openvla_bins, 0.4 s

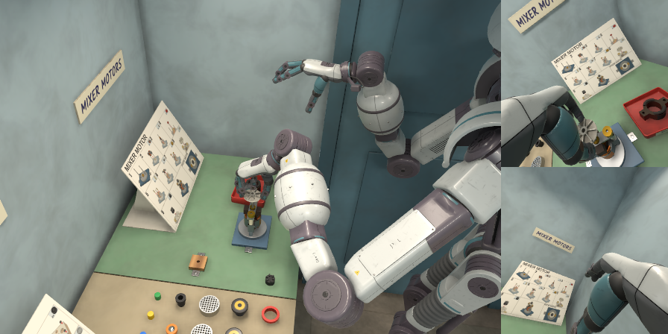R 141 -240 1453, -58 56 59, -73 -67 -9, 119, tips 21 -14 152, 30 130 154, 6 130 154. L 6 86 1438, -1 77 63, 99 11 -11, 30, tips 22 -23 153, 22 -92 155, 9 -56 79. Base. Camera 1156, 1 -77 -63

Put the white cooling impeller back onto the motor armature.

128 128 128 128 128 128 255 128 128 128 128 128 128 128 128 128 128 132 132 128 127 129 32 128 128 128 128 128 128 128 128 128 128 128 128
